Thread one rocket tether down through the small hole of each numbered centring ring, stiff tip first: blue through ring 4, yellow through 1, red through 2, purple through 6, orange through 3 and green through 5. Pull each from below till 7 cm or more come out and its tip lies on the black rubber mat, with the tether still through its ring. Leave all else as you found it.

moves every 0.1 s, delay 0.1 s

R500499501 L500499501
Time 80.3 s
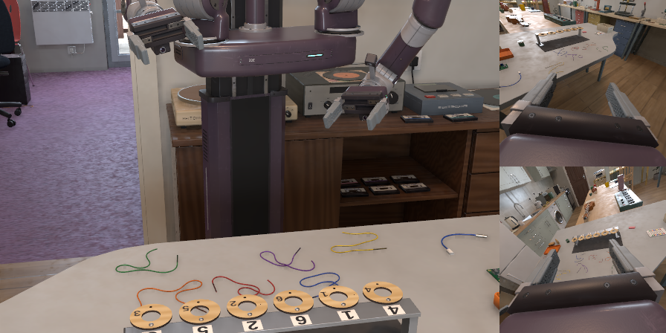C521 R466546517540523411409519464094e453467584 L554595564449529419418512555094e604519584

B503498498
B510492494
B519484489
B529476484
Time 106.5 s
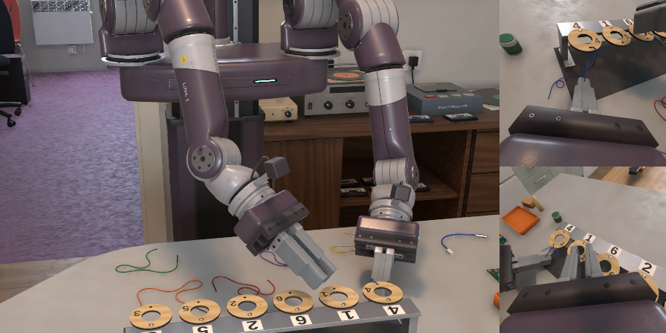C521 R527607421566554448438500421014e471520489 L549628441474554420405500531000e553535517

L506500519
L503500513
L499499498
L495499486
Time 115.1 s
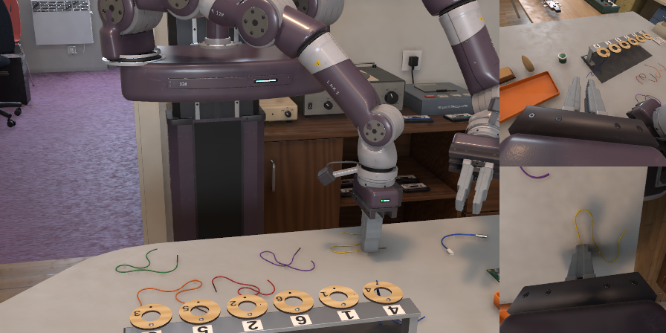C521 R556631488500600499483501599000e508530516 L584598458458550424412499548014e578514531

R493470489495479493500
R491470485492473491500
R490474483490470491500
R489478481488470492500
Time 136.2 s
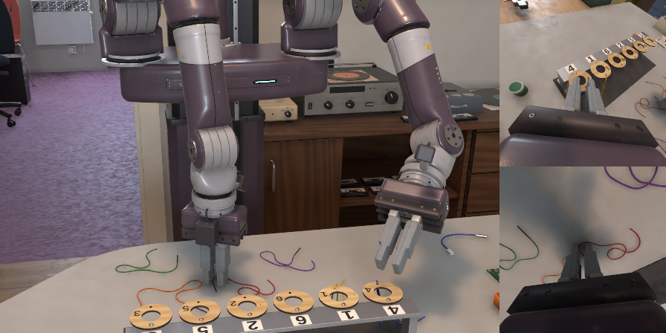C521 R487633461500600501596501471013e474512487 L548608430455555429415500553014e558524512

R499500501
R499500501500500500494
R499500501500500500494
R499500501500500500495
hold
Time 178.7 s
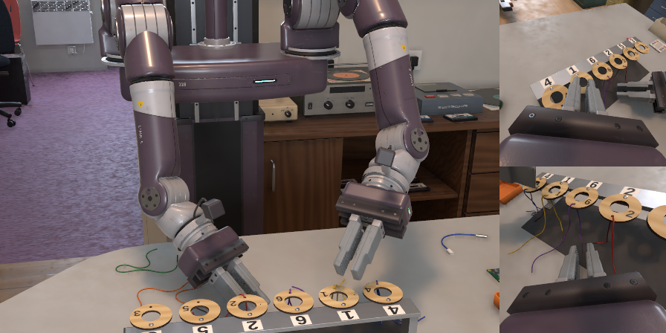C521 R504627432564554446435500424018e457536497 L533607426455555430416499554014e550521507

R491491509
R486485513
R482481516
R484483515
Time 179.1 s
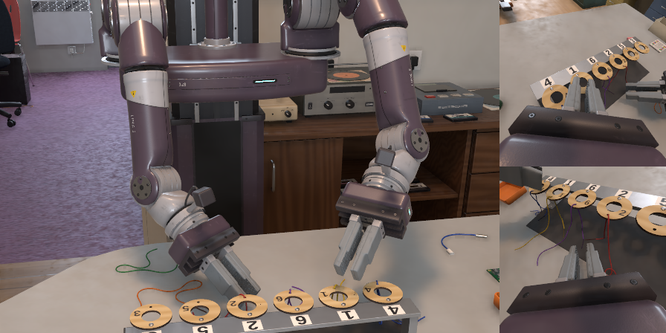C521 R499622436564554445435500424018e453529500 L533607426455555430416499554014e550521507

R489488511
R494494506
hold
hold
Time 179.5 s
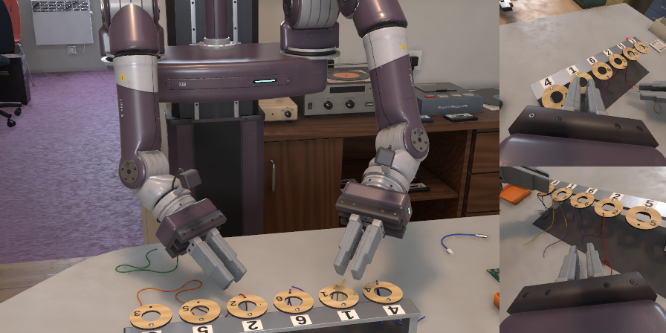C521 R496619439564554446435500424018e452526501 L533607426455555430416499554014e550521507

hold
hold
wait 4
R499494502505504499540e499496509
R498489503510508498540
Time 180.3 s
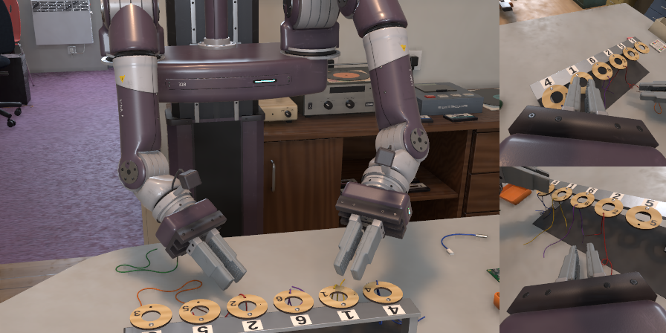C521 R496619439564555446435501424018e452526501 L533608426455555430416499554014e550521507

R497483505515516498540
R496481505519523498500
R494482505520528499500
R493486504519530499500
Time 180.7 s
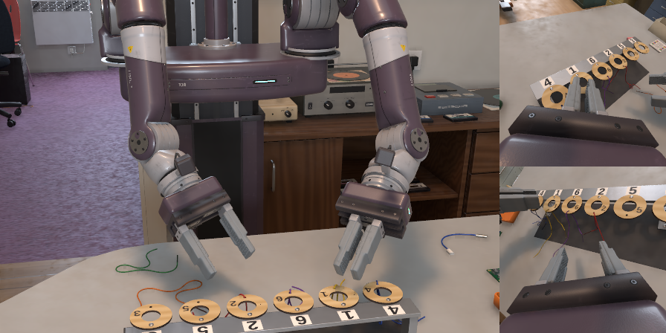C521 R494611441549567444415521451060e455513507 L533607426455555430416499554014e550521507

R492490504517531498500
R492493503517532497500
R492495503517532495500
R493497503517531493500
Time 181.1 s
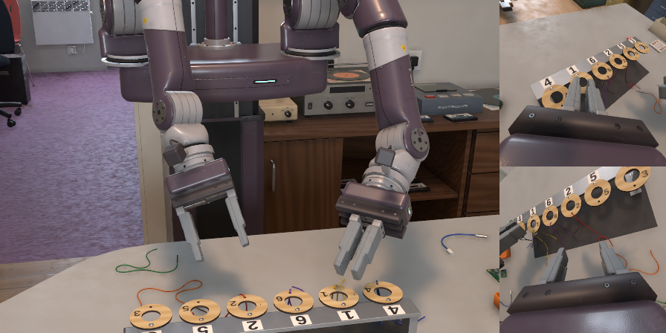C521 R491608442530578445405532494060e458508511 L533607426455555430416499554014e550521507

R493499503517530491500
R492500502516530490500
R492501501515530490500
R492502501515531490500
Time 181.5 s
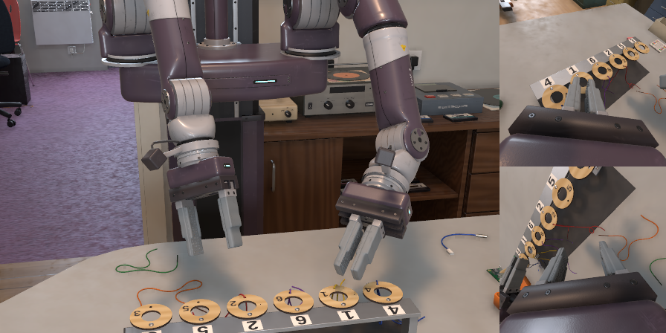C521 R488608443519587455419540543060e459506512 L533607426455555430416499554014e550521507

R492502501515531492500e502499487
R492503502514531493500
R492505501513531493500
R493507501513532494500
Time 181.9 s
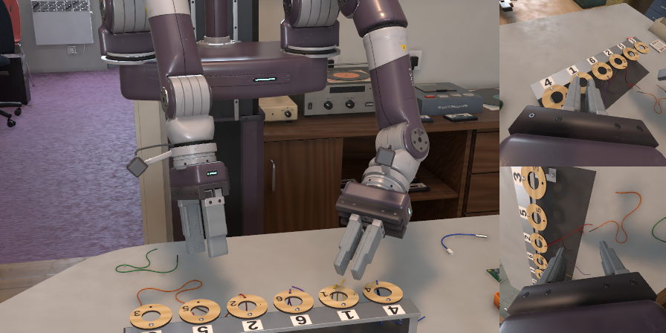C521 R485611443512594469458534584060e460506506 L533608426455555430416499554014e550521507

R493507501513533495500
R492508502513533497500
R492509501512533498500
R493511501511533499500
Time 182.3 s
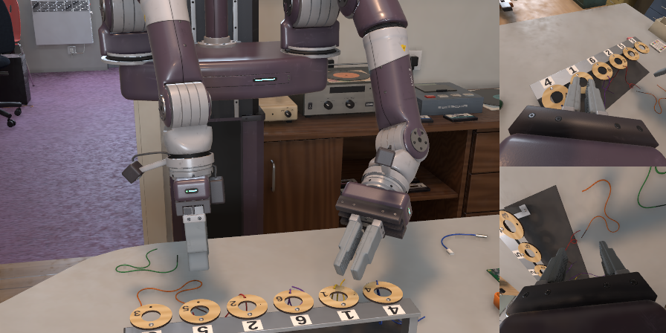C521 R482615443506598483506517598060e460510501 L533607426455555430416500554014e550521507

R493514501510533500500
R494516501510533500500
R494520501509528501500
R495522500507521502500
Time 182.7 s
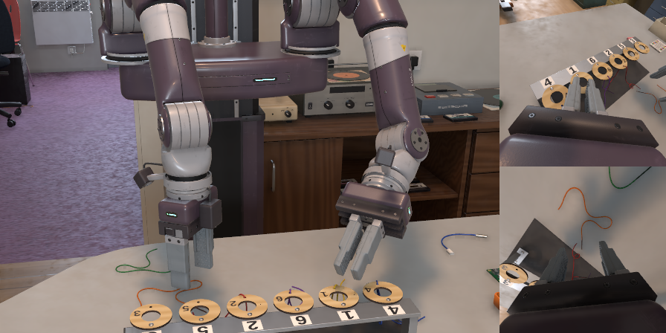C521 R479621443502600495546504589060e461516496 L533607426455555430416500554014e550521507

R496520501504512501500
R498515501
R499508501
R500502501499500500500
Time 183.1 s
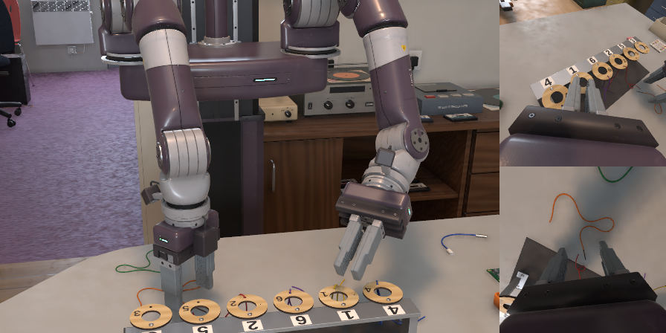C521 R478629443500600501559499581060e461525492 L533607426455555430416499554014e550521507

hold
hold
hold
R499500502500501500460
R499501503500504501460
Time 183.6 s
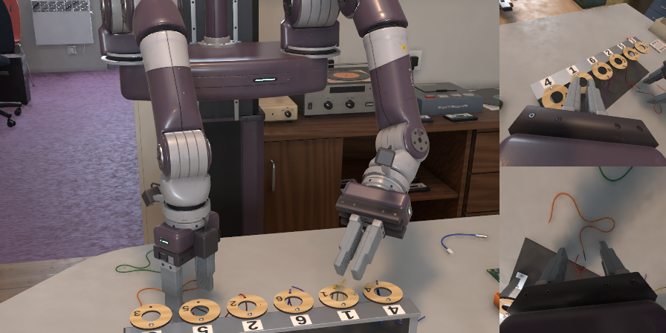C521 R478629443500600500559500580060e461525492 L533607426455555430416499554014e550521507

R499502503500504501460
R500503502500502500483
R500504501
R499504500
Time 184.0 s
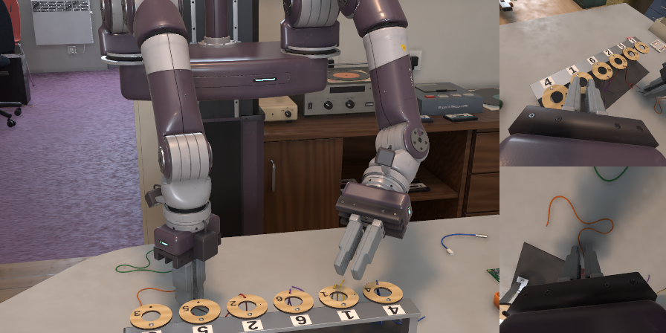C521 R478631444499600500562500578013e462526492 L533607426455555430416499554014e550521507

R499503500
R500503501
R500503501
R500503501
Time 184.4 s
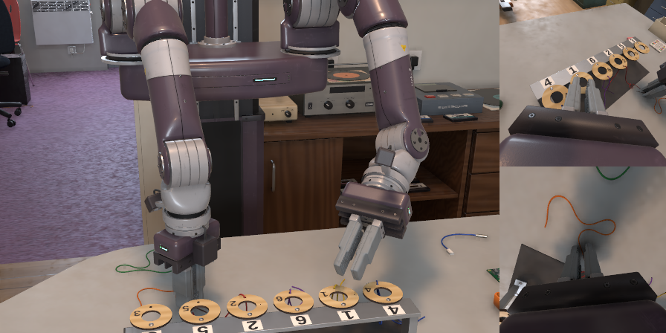C521 R478633444499600500562500578013e462527492 L533607426455555430416499554014e550521507

R500499501
hold
hold
hold
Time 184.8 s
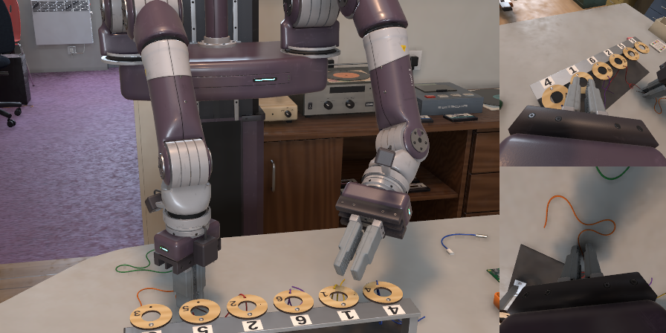C521 R478633444499600500562500578013e462527492 L533608426455555430416499554014e550521507

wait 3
R499500500500500500487
hold
hold
R500500501
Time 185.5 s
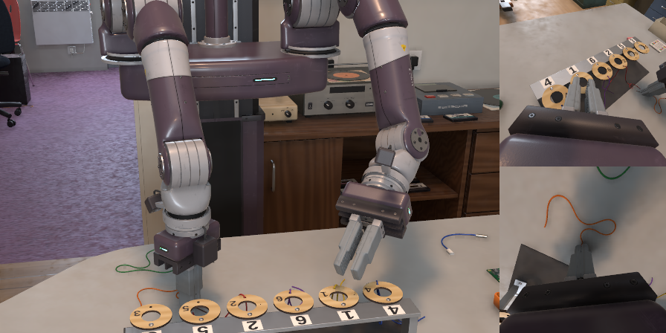C521 R478633444499600500562500578000e462528491 L533607426455555430416499554014e550521507

hold
hold
R499491501
R498482500499498500500
R497475497495488499500
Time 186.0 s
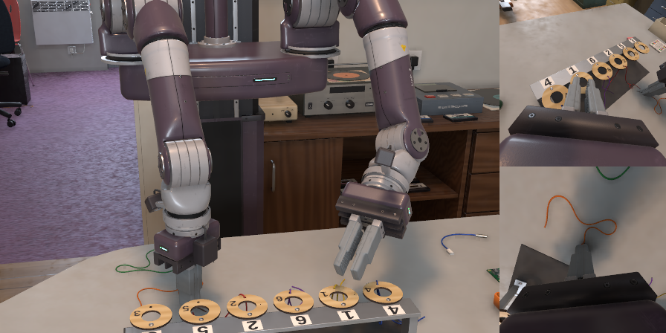C521 R478630443499600500562500578000e461524492 L533608426455555430416499554014e550521507

R494473496491477498500
R493474494488470498500
R492477493486468499500
R491481492485468502500
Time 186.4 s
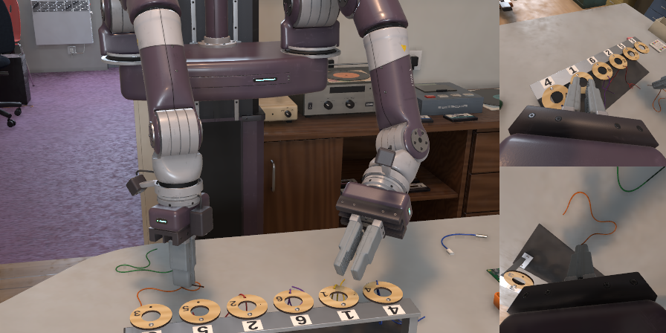C521 R476620441504599486532512594000e458513497 L533607426455555430416499554014e550521507

R491483491485468504500
R491485491484468506500
R491486491483469507500
R491487491483470509500
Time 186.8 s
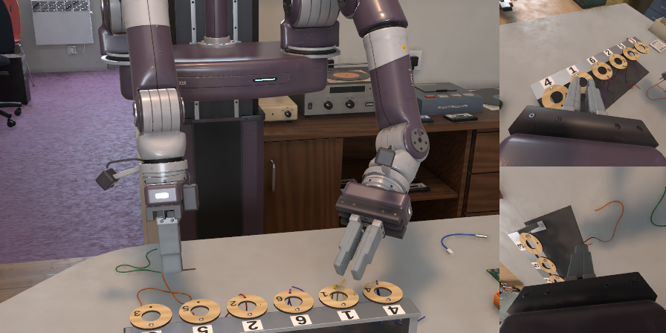C521 R472613437509594466485535592000e454507503 L533607426455555430416499554014e550521507

R491488490483471511500e493497509
R491489490482471513500
R492490490482472514500 L498499501
R492491489481473514500e491510513 L492498503502499500500
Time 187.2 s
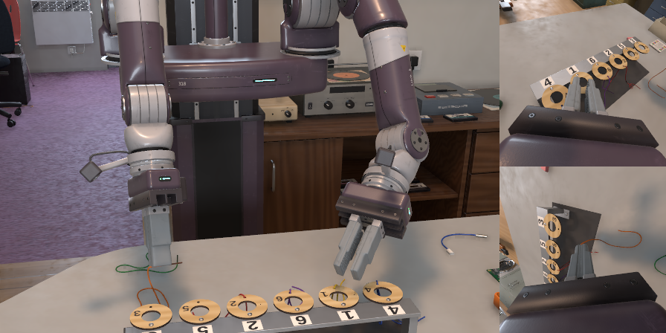C521 R468608433512584447442549565000e451507508 L533607426455555430416499554014e550521507

R491491489480473514500 L483497505503498500500
R490491488479473512500 L469496500503499500500
R491492487479473509500 L456496495502501499500
R492493487478473505500 L450496492500502499500
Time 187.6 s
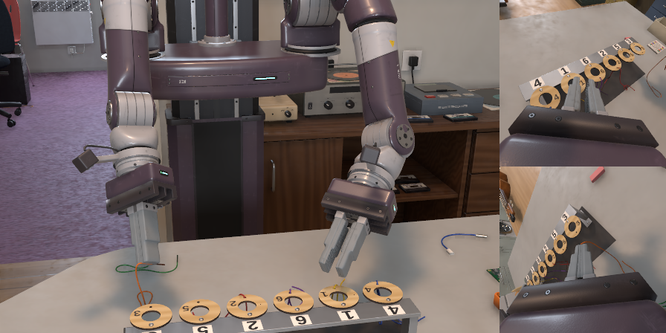C521 R465605428519571433417548528000e447509509 L526607426456557431415498552014e545518506

R493494487477473502500e477517480 L449496490499502499500
R495494487475474500500 L450497488498502500500
R497495488474475500500 L451498487
R499496489472477501500 L456500487497501501500
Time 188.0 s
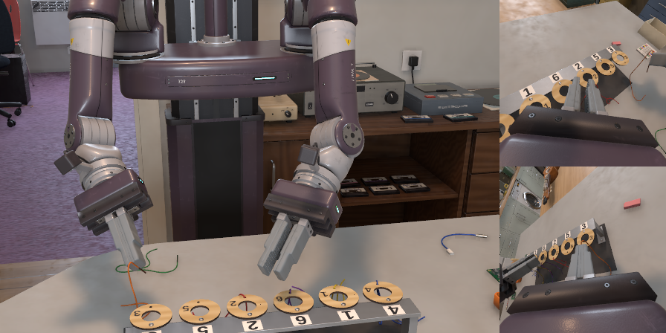C521 R462602421547545424414542471000e435520502 L502606421455557432416499555014e529521505

R500497490470480502500 L464501488497500501500
R501498492470485504500 L477504491498499500500
R504499493472489505500 L488504494499498500500
R510501493478492504500 L496502498499498501500
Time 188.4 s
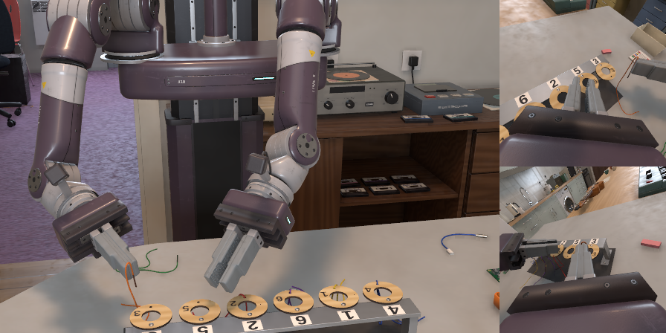C521 R462602417566517427425517436000e430537499 L488607416455555430416500554014e522526504

R516502493485494503500 L500500500
R516502496491497502500 L501499501
R512501498496498501500
R506500500
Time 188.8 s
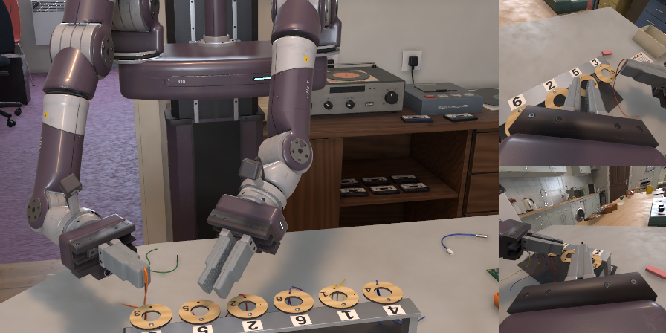C521 R468603415571506430430500429000e432545497 L488608415455555429415500553014e522527504

hold
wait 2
L501499501
hold
hold
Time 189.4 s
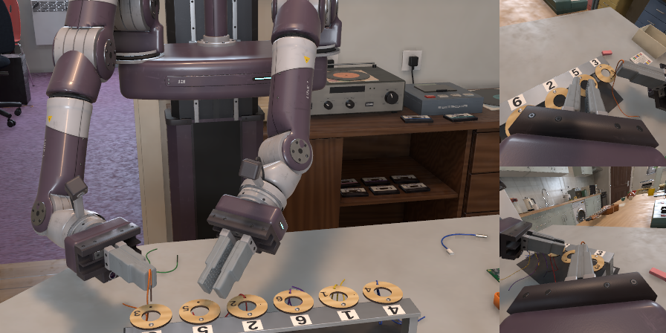C521 R469603414572506430430500428000e432545497 L488608415455554429415500553014e522527504

hold
R501499501499500500500
R502499501 L502499501
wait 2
L501498501
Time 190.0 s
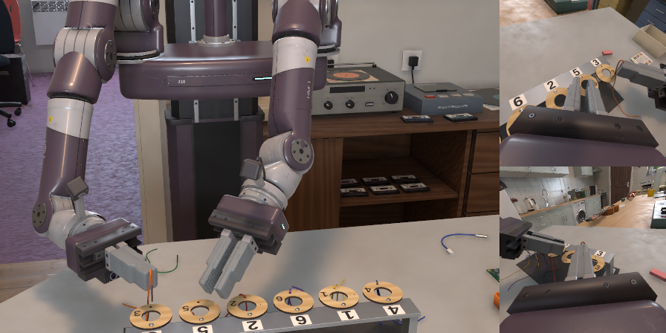C521 R469603414572505430430500428000e432545497 L488608415455554429415500553014e522527504

hold
hold
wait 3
R500498501
R499498501
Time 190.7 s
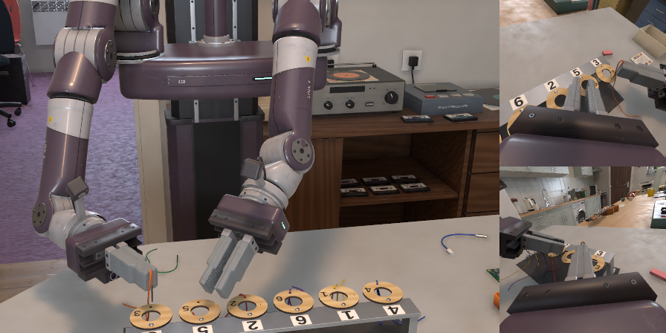C521 R469603414572505430430500428000e432545497 L488608415455554429415500553014e522527504

R499500501
R499502501
R500502501
R501502501
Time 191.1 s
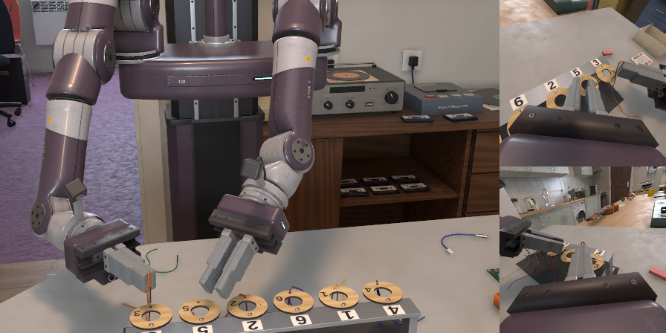C521 R468604414572505430430500428000e432546497 L488608415455554429415500553014e522527504

R501502501
R501503501
R500503501
R500503501
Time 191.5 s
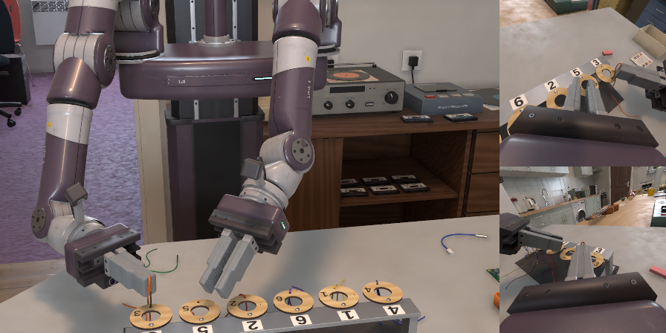C521 R468606414572505430430500428000e432548497 L488608415455554429415500553014e522527504

R500503502
R500504502
R500504501
R500504501
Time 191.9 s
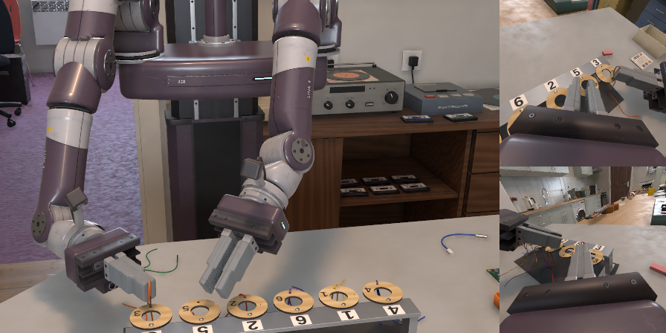C521 R468608414572505430430500428000e432550497 L488608415455554429415500553014e522527504

R501504502
R501502502
R501501502
R500500501
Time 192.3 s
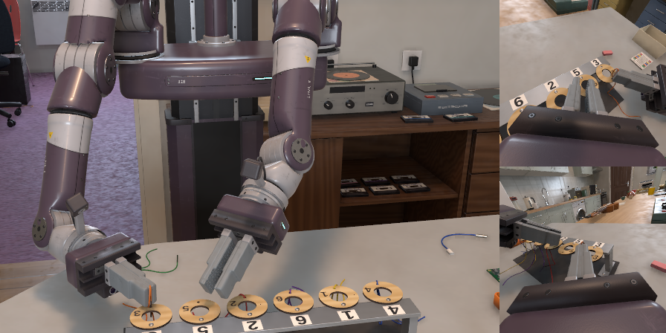C521 R468609415572505430430500428000e432551497 L488608415455554429415500553014e522527504

hold
hold
R501498501500500500514
hold
